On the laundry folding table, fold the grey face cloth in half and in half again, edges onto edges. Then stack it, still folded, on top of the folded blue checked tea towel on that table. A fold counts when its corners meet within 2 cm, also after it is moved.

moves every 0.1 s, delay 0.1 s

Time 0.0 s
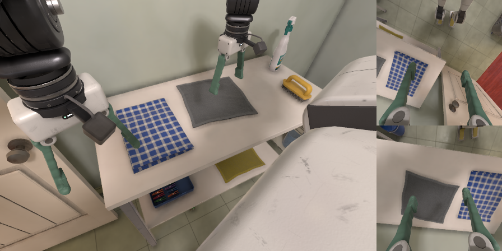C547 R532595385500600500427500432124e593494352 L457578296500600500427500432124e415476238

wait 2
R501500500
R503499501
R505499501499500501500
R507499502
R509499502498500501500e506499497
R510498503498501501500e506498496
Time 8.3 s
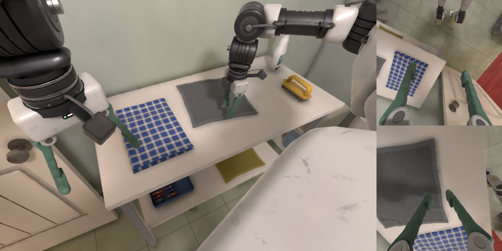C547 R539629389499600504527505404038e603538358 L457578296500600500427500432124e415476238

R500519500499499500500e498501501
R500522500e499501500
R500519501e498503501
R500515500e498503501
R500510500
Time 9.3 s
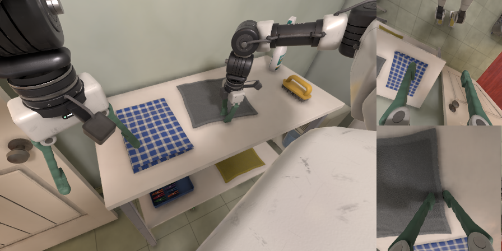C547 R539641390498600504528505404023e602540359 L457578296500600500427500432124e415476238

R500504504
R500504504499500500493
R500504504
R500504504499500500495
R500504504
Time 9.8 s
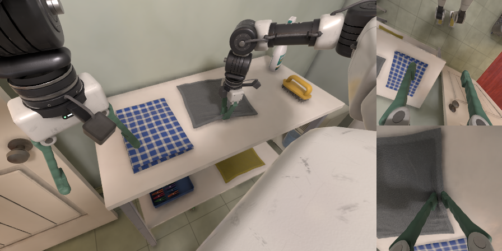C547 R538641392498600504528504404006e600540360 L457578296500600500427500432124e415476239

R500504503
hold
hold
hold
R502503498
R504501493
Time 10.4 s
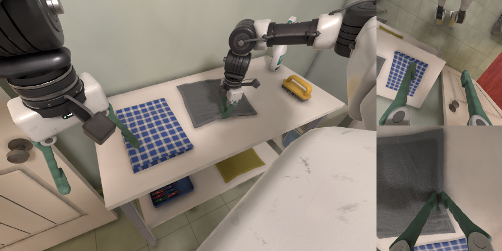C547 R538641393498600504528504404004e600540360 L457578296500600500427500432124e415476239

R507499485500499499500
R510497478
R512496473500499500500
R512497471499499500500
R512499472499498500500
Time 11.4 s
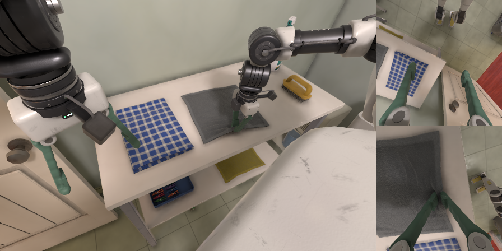C547 R547640373499600504530504405004e613540353 L457578296500600500427500432124e415476238

hold
hold
R499496501
R499491504500499500500
R497484508
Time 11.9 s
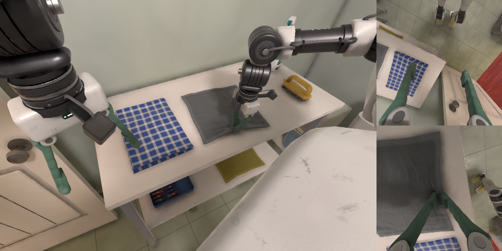C547 R547638373498600504531504405004e613540352 L457578296500600500427500432124e415476238

R496478511
R495477513499500500500
R495480514e492490506
R495481514e490484506 Le501499500
R493479520500499499500e487481508
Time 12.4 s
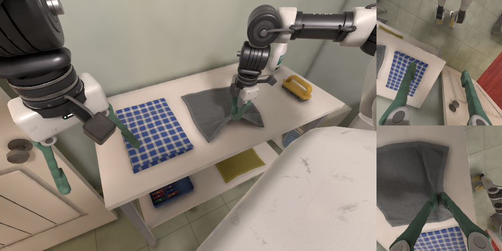C547 R544628380498600503531503405004e611537354 L457578296500600500427500432124e415476238

R490476528e481478510 Le500499499
R488477535499500499500e475473511
R487482539e471477512
R485487542500499499500
R484494543
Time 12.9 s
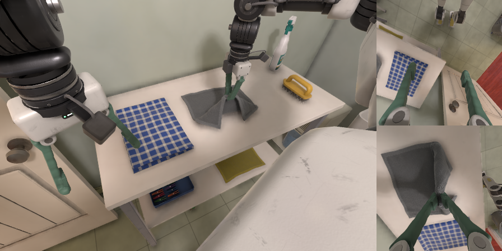C547 R538616397499600501532501405004e600525359 L457578296500600500427500432124e416476238

R486503542
R486510542500500500500
R486519539
R488527534
R490531528501499500500
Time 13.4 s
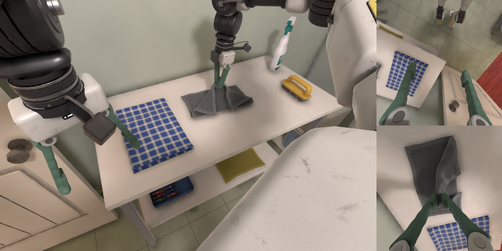C547 R530621419500600499533500405004e578524366 L457578296500600500427500432124e416476238

R493533521
R496530514
R498525508
R499518504500500500500
R500512501
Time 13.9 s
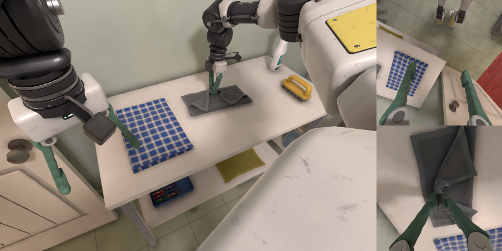C547 R527636427500600500533500406004e563533369 L457578296500600500427500432124e416476238

R500507500
hold
hold
R500500500500500500510
R500500501500500500504
R499499502500500500518
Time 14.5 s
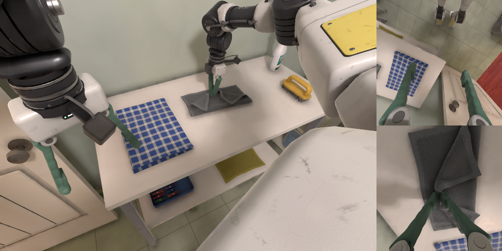C547 R527638428500600500533500406004e562535369 L457578296500600500427500432124e416476238

R499498503
R499497504500500500519
R498495507
R497491510500500500505
R496485510
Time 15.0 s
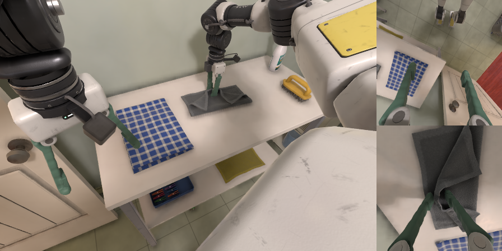C547 R527637430500600500533500406033e559535369 L457578296500600500427500432124e416476238

R497479508
R498475502501497499500
R499475495502493499508
R498481489504485499500
R497488484506476499508
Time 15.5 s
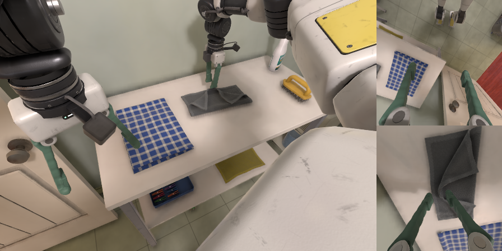C547 R525626432500600501538501408041e557529368 L457578296500600500427500432124e416476238

R495494482507470498500
R494496481508467498509
R493497480508465498500e531490494
R493497479508465498506e530491493
R493499479508465498500
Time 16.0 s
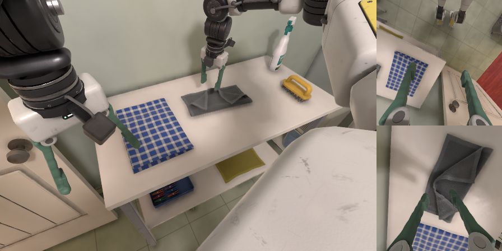C547 R523622423499599515581510442057e576522366 L457578296500600500427500432124e416476238

R493500479508464498500e529506494
R492501479508464498500e528510494
R493504479508464498500e527509493
R493506479508464498500e526508492
R492505479509464499500e525511492
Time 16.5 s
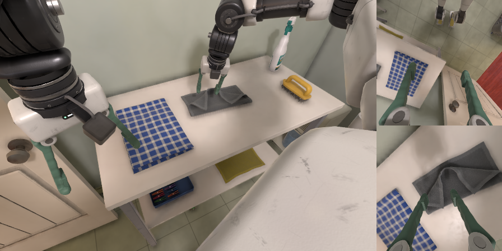C547 R519622411489596527599510507062e590524363 L457578296500600500427500432124e416476238

R493505479508466498500e526514491
R493504481507468498500e521512492
R494503486506475499500e516507493
R496502490504483500500
R498501495502491500500
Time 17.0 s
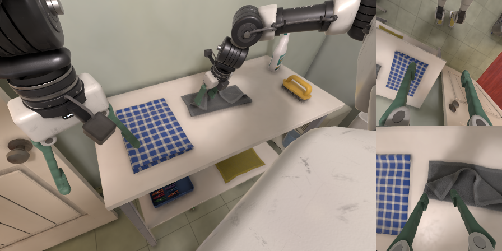C547 R515624401475592530578501562062e602530359 L457578296500600500427500432124e416476238

hold
hold
R500506502499500500500
R500512503499499500500
R500518505500498500500
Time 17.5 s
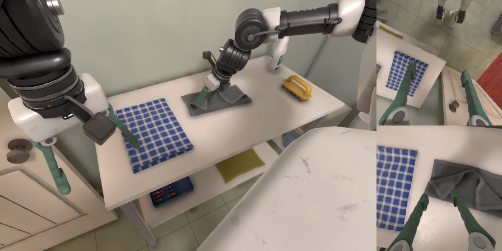C547 R514625400472591530573500569062e603531358 L457578296500600500427500432124e416476238

R500522505500498500500
R501520504500498500500
R500515501
R500510500
R500506500500500500485
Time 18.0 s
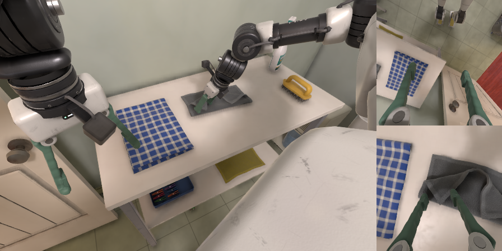C547 R514635402472592528570500571062e601534359 L457578296500600500427500432124e416476238

R500503501
R499501501500500501490
R498500501500500501490
R499500501500500500490
R499500501500500500490
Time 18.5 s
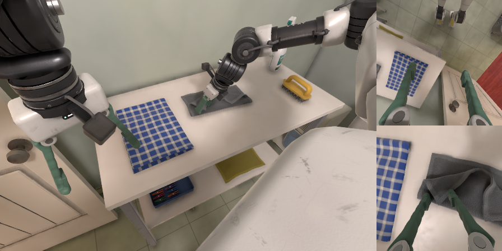C547 R514637402471591528570501571051e601534359 L457578296500600500427500432124e416476238

R499500501500500500490
R499501501500500500490
R499501501
R499501501500500500490
R499500500500500500490
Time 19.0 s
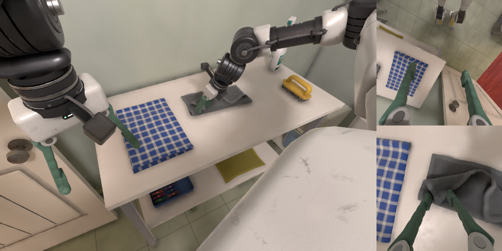C547 R514637403471591528570500571041e600534360 L457578296500600500427500432124e416476238

R500500500500500500490
R500500500500500500490
R500500500500500500490
R500500500500500500490
R500500500500500500490
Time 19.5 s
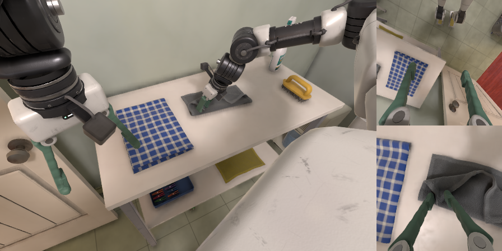C547 R513637403471591528570501571023e600534360 L457578296500600500427500432124e416476238

R500500500500500500490
R500500500500500500493
R500500500500500500495
hold
hold
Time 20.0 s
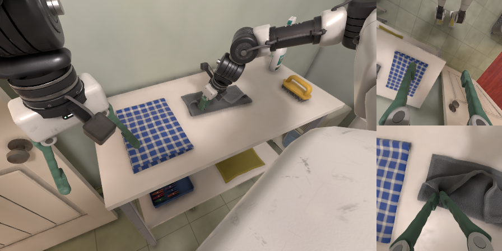C547 R513637403471591528570500571003e600534360 L457578296500600500427500432124e416476238

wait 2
R499497501
R498494502
R496491504
R495490505
R496491504e495493502
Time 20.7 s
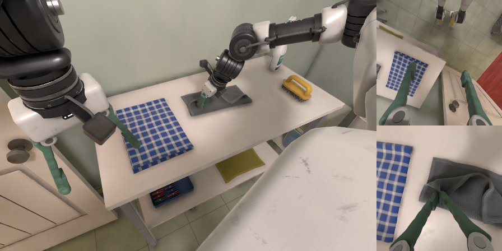C547 R512634404471591528570501571003e599534360 L457578296500600500427500432124e416476238

R497494503501500500500
R498496502
hold
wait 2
R499500501
R497499503
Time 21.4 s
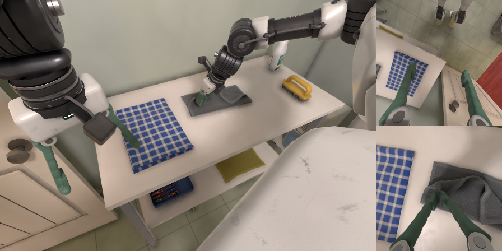C547 R511632405471591529570500571003e598532361 L457578296500600500427500432124e416476238

R493497506
R488497511500500499500
R484498516
R482503518
R483508517
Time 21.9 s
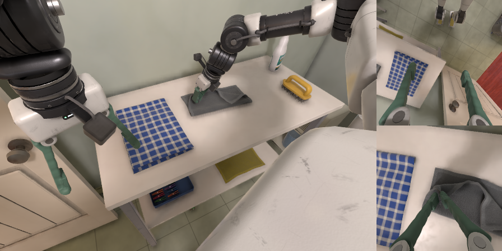C547 R506631410472591529570499571003e592531363 L457578296500600500427500432124e416476238

R487511514
R491512510
R494510506
R497507502
hold
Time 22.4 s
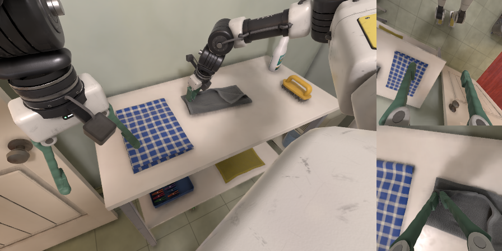C547 R500637416472592528570500571003e582533366 L457578296500600500427500432124e416476238

hold
R500500500
hold
R500500500500500500505
R500500501
R499499501500500500518
R499499501
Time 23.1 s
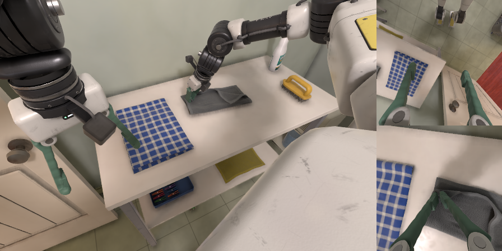C547 R499637417472591529570499571004e582533366 L457578296500600500427500432124e416476238

R498499501500500500523
R498498502
R498497502500500500511
R497495503
R497492504e495493501
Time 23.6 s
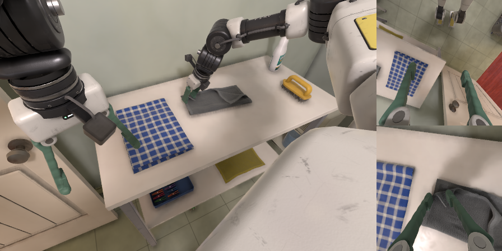C547 R499636418472591529570499571040e581533366 L457578296500600500427500432124e416476238

R500485504500503500500
R505479504500507500510
R520479502500515500500
R537483498500523500512
R550488496500530500500
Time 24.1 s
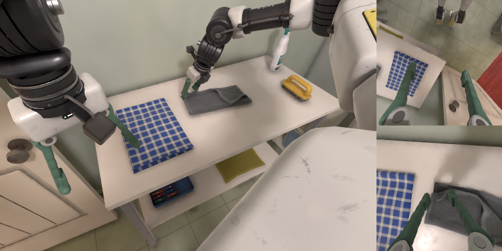C547 R502628419475591532578500562050e583529366 L457578296500600500427500432124e416476238

R556492494500534500505
R559496493499535500500e522498492
R559499493499535500500
R557501493500534499500
R553503493500532499500
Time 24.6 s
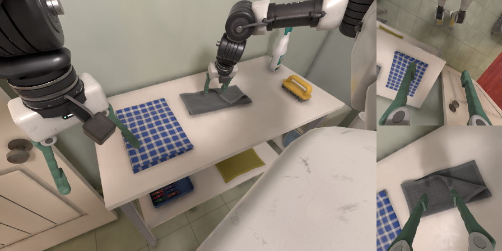C547 R531624416496591540600501507062e597529361 L457578296500600500427500432124e416476238

R539503495500524499500
R525502497500515499500
R512501499499508499500
hold
R500500500
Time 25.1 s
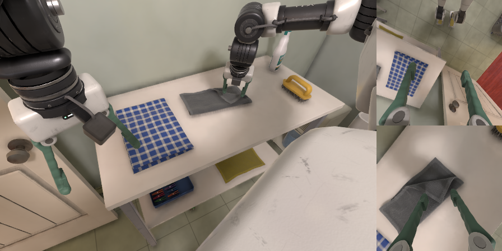C547 R549625414512591539595501469062e602530359 L457578296500600500427500432124e416476238

hold
R500501500
R500506499
R500512499
R500518499
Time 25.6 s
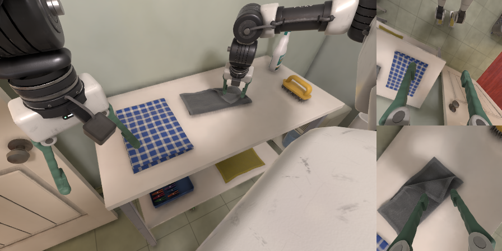C547 R549626414513591538595500469062e601530359 L457578296500600500427500432124e416476238

R500522499
R500520500
R500514500501500500500e497501502
R500509500
R500506500500499500484
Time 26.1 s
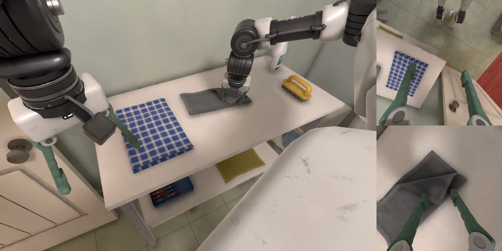C547 R549636413513591539595500469062e599533360 L457578296500600500427500432124e416476238

hold
R501501501500500500469
hold
R500500501500500500490
R500500501500500500490
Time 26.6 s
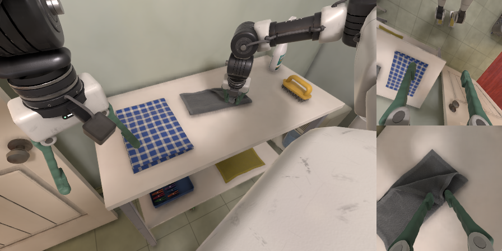C547 R549637414513591539595500469031e599533360 L457578296500600500427500432124e416476238

R501501502500500500490
R501501502500500500490
R501501501500500500490
R500501501500500500490
R500501500500500500490
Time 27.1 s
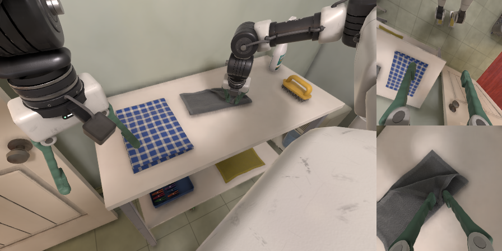C547 R550637415513591539595500469021e599533360 L457578296500600500427500432124e416476238

R500500500500500500492
R500500500500500500494
hold
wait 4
R500497502
R501493504
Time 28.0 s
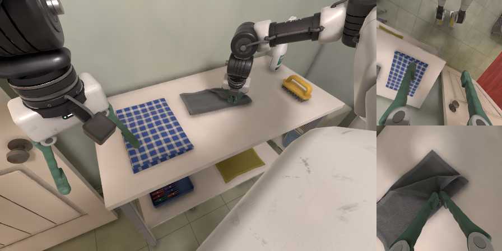C547 R549637415513591539595500469003e599533360 L457578296500600500427500432124e416476238

R502489506
R503488508
R502490507500501501500
R501492505
hold
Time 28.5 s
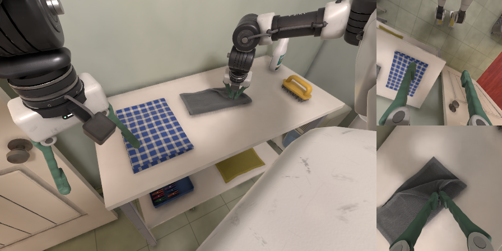C547 R550632418512591539595500469003e600532360 L457578296500600500427500432124e416476238

hold
R500500500
hold
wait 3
R501498505
R503496511
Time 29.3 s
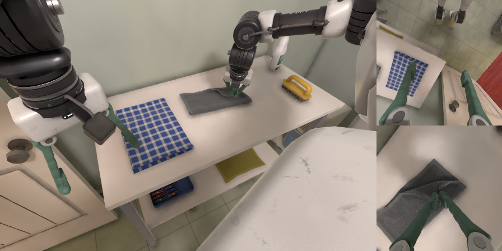C547 R551631419512591539595500468003e600532360 L457578296500600500427500432124e416476238

R506496518500499499500
R509498524
R509504527
R508509526
R507513520e492500504
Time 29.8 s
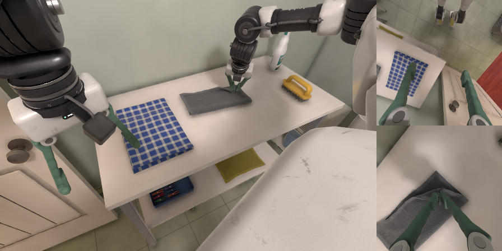C547 R554631430513591538595499469003e598532360 L457578296500600500427500432124e416476238

R505514514e492502503
R502511509
R501508504
hold
hold
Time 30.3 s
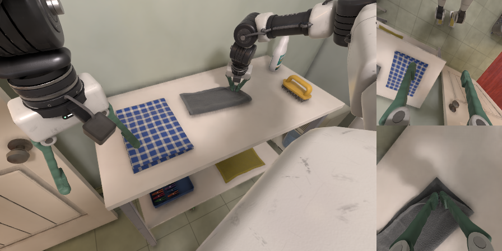C547 R556637436513591538595499469003e595533362 L457578296500600500427500432124e416476238

R500500500
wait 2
R501500499
R502500498
R503500497
R504500496
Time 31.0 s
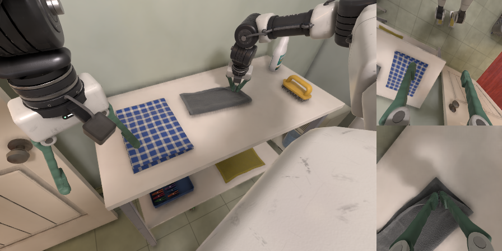C547 R557637435513591539595500469003e595534362 L457578296500600500427500432124e416476238

R504500496
R503500497
hold
hold
hold
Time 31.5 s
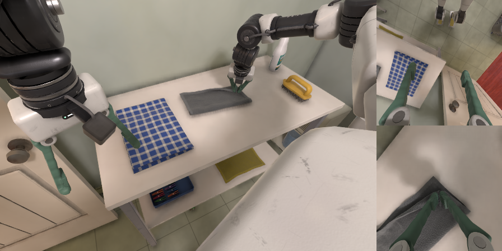C547 R558637434513591539595500469003e598534361 L457578296500600500427500432124e416476238

hold
hold
R501500500500500500504
hold
R500500501500500500517
R500499501
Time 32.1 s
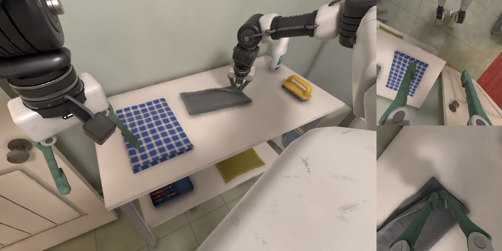C547 R558637434513591539595500469007e598534361 L457578296500600500427500432124e416476238

R501498502500500500522
R501498502
R501498503500500500512
R502496503
R502493504
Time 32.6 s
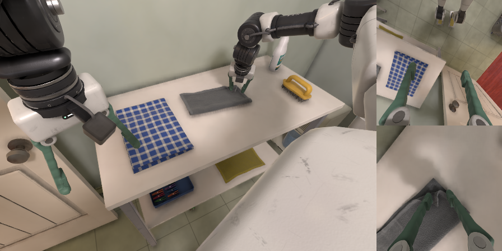C547 R559636435513591539595500469040e598534361 L457578296500600500427500432124e416476238

R503487505499499500500
R504481505498497501500
R506480503494490501500
R507483499489483502500
R508490495485478502500
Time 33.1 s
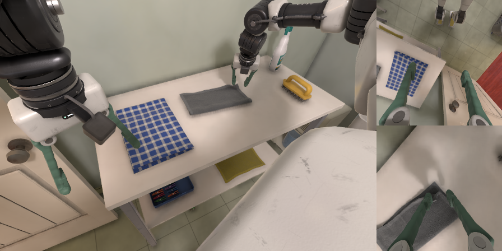C547 R561628437508594534598499480040e600532360 L457578296500600500427500432124e416476238

R508498492482474503500
R507504491482473503500e478493509
R507507492483475503500
R505506494488480502500
R503505495492487501500
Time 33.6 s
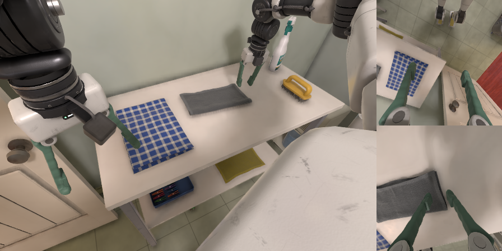C547 R565628433494600503597505525040e592529363 L457578296500600500427500432124e416476238

R502502497496494501500
hold
hold
hold
R499506500
